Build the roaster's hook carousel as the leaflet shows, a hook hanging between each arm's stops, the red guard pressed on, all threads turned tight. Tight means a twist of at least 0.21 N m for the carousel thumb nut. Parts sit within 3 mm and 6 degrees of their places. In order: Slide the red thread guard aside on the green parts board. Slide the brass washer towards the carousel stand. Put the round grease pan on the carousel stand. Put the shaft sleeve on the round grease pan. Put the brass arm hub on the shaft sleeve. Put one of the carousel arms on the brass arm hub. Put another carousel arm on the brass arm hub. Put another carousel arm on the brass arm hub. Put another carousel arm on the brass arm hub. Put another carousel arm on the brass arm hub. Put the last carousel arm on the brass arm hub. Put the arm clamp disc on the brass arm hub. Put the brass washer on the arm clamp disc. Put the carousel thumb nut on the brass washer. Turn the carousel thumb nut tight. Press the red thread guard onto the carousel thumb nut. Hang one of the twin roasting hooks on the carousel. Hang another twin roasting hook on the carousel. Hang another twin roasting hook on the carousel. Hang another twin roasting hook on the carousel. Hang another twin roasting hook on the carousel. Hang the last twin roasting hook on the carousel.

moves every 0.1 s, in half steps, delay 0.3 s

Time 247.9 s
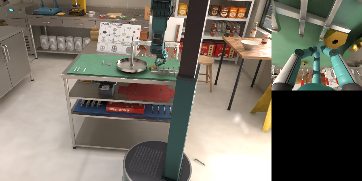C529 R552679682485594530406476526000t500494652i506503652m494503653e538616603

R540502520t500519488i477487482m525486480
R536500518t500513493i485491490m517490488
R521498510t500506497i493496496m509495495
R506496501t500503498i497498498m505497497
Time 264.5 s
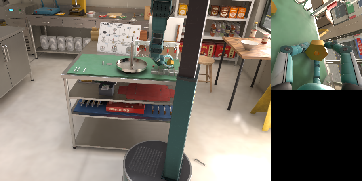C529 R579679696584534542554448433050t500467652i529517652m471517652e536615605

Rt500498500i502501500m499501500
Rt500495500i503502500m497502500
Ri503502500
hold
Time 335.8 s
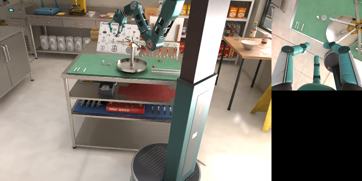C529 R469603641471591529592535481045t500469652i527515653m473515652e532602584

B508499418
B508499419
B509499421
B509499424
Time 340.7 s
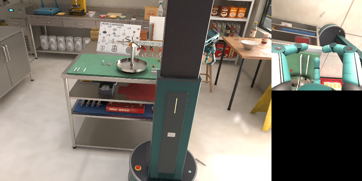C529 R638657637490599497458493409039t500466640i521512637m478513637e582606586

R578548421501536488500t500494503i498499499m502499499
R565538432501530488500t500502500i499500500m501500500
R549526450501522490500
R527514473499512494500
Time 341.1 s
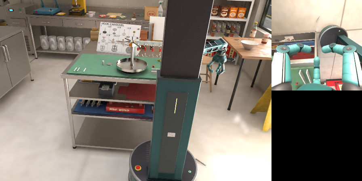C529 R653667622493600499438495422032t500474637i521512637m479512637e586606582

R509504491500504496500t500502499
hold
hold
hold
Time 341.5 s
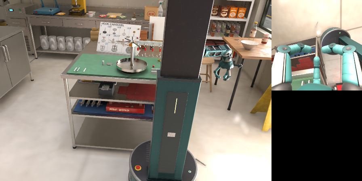C529 R664673611499600500425499434030t500476637i520512636m480512636e589605580

R500504502
R500510502e500510500
R500516500e500518500
R500522500e500524500
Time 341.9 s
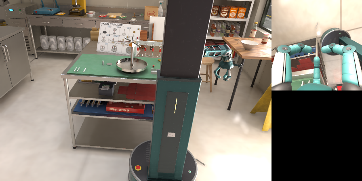C529 R664673611500600500425500434030t500476636i520512636m480512636e588605580

R500526500e500528500
R500534500e500536500
R500540500e500540500
R500546500e502540500
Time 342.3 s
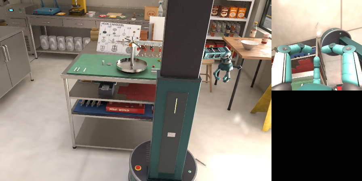C529 R664678611500600500425500434030t500476636i520512636m480512636e588609580

R500550500e502538502
R500546500e502538500
R500538500e500540500
R500538500e500542500
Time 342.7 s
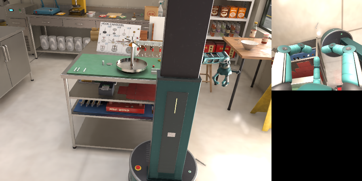C529 R664687611500600500425500434030t500476636i520512636m480512636e589617580

R498540500e500542500
R498542500e500540500
R500538500e500540500
R500540500e500540500
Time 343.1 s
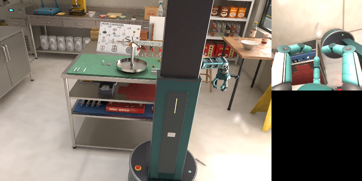C529 R664695611500600500425500434030t500476636i520512637m480512636e589625580

R500538500e500540500
R500540500e500540500
R500540500e500540500
R500540500e500540500
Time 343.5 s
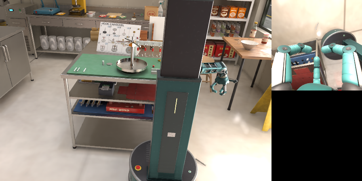C529 R664705611500600500425500434030t500476636i520512637m480512636e589634580

R500538500e500540500
R500538500e500540500
R500538500e500540500
R500542500e500540500
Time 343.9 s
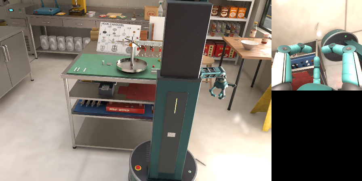C529 R664714611500600500425500434030t500476636i520512637m480512636e589643580

R500542500e500540500
R500540500e500540500
R500538500e500540500
R500538500e500540500
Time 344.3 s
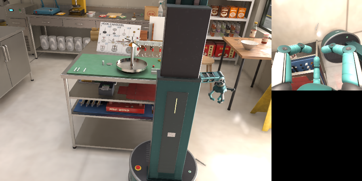C529 R664723611500600500425500434030t500476636i520512637m480512636e589652580

R500540500e500540500
R500540500e500540500
R500538500e500540500
R500540500e500540500
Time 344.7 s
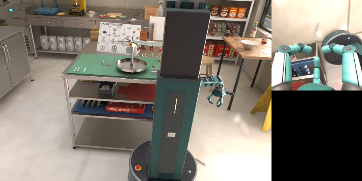C529 R664730611500600500425500434030t500476636i520512637m480512636e589661580

R498540500e500540500
R498540500e500540500
R500538500e500540500
R500540500e500540500
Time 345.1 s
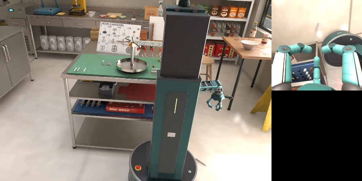C529 R664740611500600500425500434030t500476636i520512637m480512636e589669580

R500540500e500540500
R500540500e500540500
R500538500e500540500
R500538500e500540500
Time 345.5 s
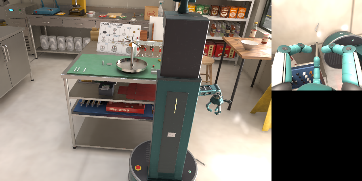C529 R664748611500600500425500434030t500476636i520512637m480512636e589678580

R500540500e500540500
R500542500e500540500
R500540500e500540500
R500538500e500540500
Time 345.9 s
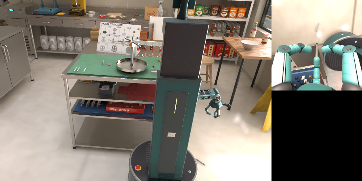C529 R664757611500600500425500434030t500476636i520512637m480512636e589687580

R500538500e500540500
R500536500e500540500
R500530500e498540500
R498522500e498534500
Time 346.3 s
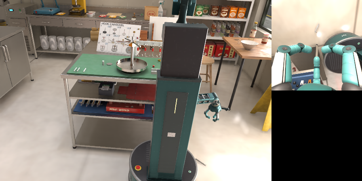C529 R664766611500600500425500434030t500476636i520512637m480512636e589695580

R500516500e500522500
R500510500e502510500
hold
hold
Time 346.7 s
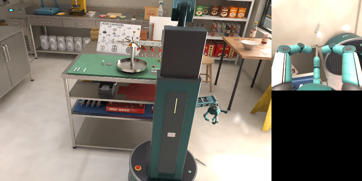C529 R664772611500600500425500434030t500476636i520512637m480512636e588704580

hold
R500504500
R500508500e500508500
R500514500e500516500
R500520500e500522500
R500528500e500528500
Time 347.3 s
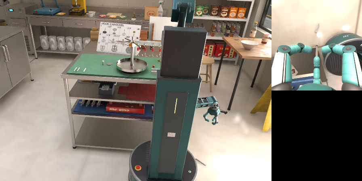C529 R664773611500600500425500434030t500476636i520512637m480512636e588705580

R500534500e502536500
R500540500e500540500
R500544500e502540500
R500550500e502540502
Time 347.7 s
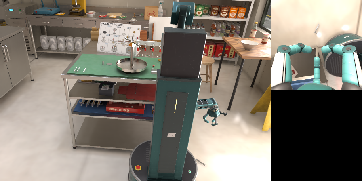C529 R664777611500600500425500434030t500476636i520512637m480512636e588710580

R500550500e502540502
R500544500e502540500
R500538500e500540500
R500538500e500540500
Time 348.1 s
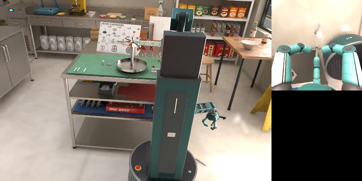C529 R664786611500600500425500434030t500476636i520512637m480512636e589718580

R500540500e500540500
R500542500e500540500
R500540500e500540500
R500538500e500540500
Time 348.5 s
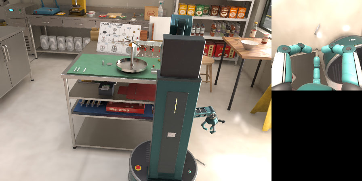C529 R664797611500600500425500434030t500476636i520512637m480512636e589727580

R500540500e500540500
R500540500e500540500
R500538500e500540500
R500538500e500540500
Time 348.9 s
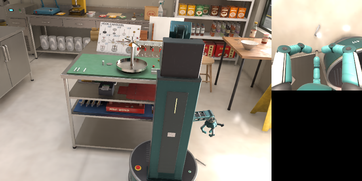C529 R664805611500600500425500434030t500476636i520512637m480512636e589736580

R500538500e500540500
R500542500e500540500
R500542500e500540500
R500540500e500540500
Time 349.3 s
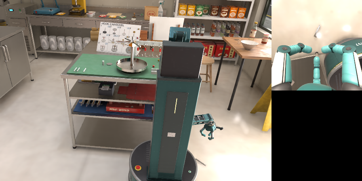C529 R664813611500600500425500434030t500476636i520512637m480512636e589744580

R500538500e500540500
R500540500e500540500
R498540500e500540500
R500538500e500540500
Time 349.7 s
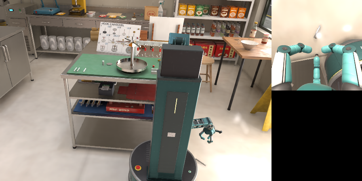C529 R664823611500600500425500434030t500476636i520512637m480512636e589753580

R500538500e500540500
R500540500e500540500
R500540500e500540500
R500538500e500540500
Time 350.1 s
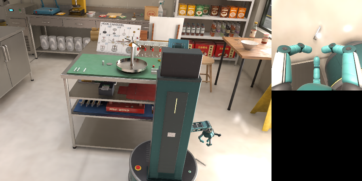C529 R664832611500600500425500434030t500476636i520512637m480512636e589762580

R500540500e500540500
R500542500e500540500
R500542500e500540500
R500540500e500540500
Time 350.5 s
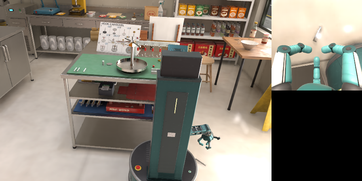C529 R664839611500600500425500434030t500476636i520512637m480512636e589771580

R500538500e500540500
R500536500e500540500
R500538500e500540500
R500542500e500540500
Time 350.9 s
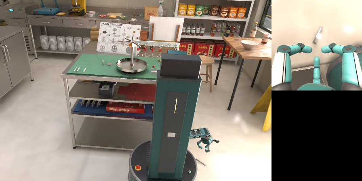C529 R664849611500600500425500434030t500476636i520512637m480512636e589779580

R500542500e500540500
R500540500e500540500
R500538500e500540500
R500536500e500540500
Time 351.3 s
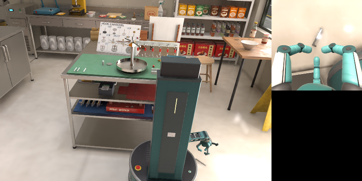C529 R664857611500600500425500434030t500476636i520512637m480512636e589788580

R500530500e498540500
R498524500e498536500
R498518500e498524500
R500510500e500512500
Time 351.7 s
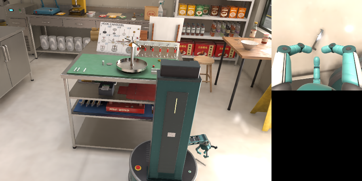C529 R664867611500600500425500434030t500476636i520512637m480512636e589797580

hold
hold
R500502500500496500500
R500508500500478500500
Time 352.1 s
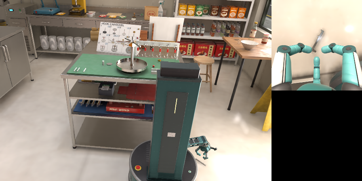C529 R664870611500600500425500434030t500476636i520512637m480512636e588803580

R500512502500456500500
R500518504500434500500t500501500
R500522504500418500500t500502500i499499500m501499500
R498524504500410500500t500502499i497498498m503498498
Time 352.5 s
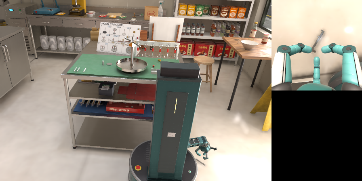C529 R664871611500600500430500429030t500476636i520512637m480512636e589802580

R500522504500410500500t500501500i499499500m501499500
R500516504500426500500t500501499i498499499m502499499
R500512502500446500500t500500501i500500501m500500501
R500508500500470502500
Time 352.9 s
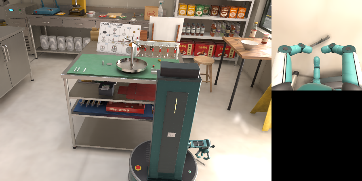C529 R664876612500600500480500402027t500478636i519511636m481511636e598799581

hold
hold
hold
hold
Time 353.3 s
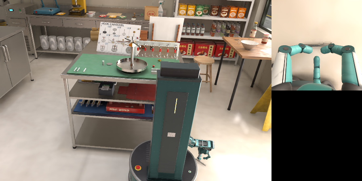C529 R664879612500600500522500402026t500478637i518510636m482510636e609794583

hold
R502500500
hold
R502500498
hold
R500500500
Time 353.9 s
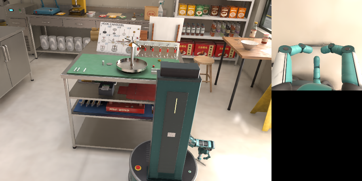C529 R664879612500600500522500403026t500478637i518511637m482511636e610793583

hold
R500510500e496514498
R500524500e496528498
R498532500e498534498
R500526500e498528500
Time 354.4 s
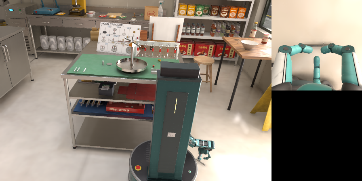C529 R664879612500600500522500403026t500478637i518511637m482511636e610793583

R500514500
hold
hold
R498514502502500498500
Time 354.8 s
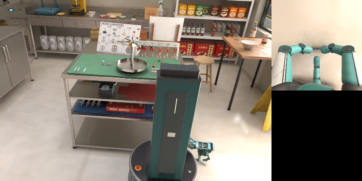C529 R664884612500600500522500403026t500478637i518511637m482511636e609799583

R498528504
R498530504
R498524502
hold
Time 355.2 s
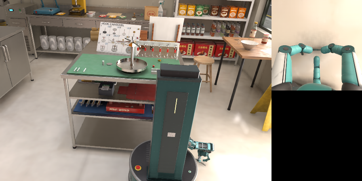C529 R664886612500600500522500402026t500478637i518511637m482511636e610799583

R500504500
hold
hold
hold
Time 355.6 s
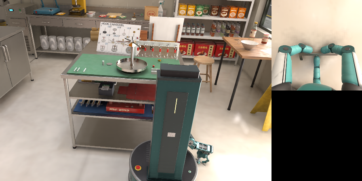C529 R664891613500600500522500403026t500478637i518511637m482511636e614797584

Rt500505500i496497500m504497500
hold
Rt500505500i495497500m504497500
Rt500504500i495497500m505497500
Rt500504500i495497500
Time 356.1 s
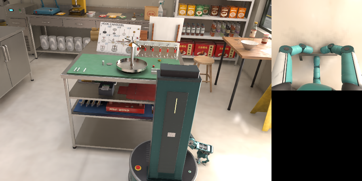C529 R664891613501600500522500403021t500481637i516509637m484509637e614796584

Rt500504500i495497500m500500499
Rt500500499i495497499m500500499
Ri497498499
Rt500502498i497498497m505497497
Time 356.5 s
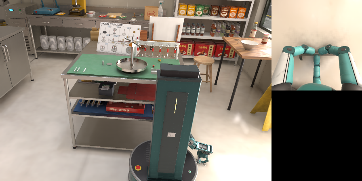C529 R664891613500600500522500403012t500486637i512507637m487508637e614796584

Rt500506497i494497494m509495495
Rt500507496i492495493m511494493
hold
hold
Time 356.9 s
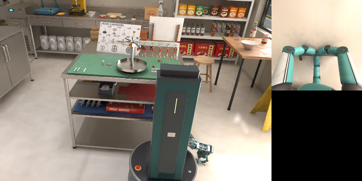C529 R664891613500600500522500403009t500487636i509505637m486508637e614796584

hold
R500494500t500503498
R500486500
R500478500
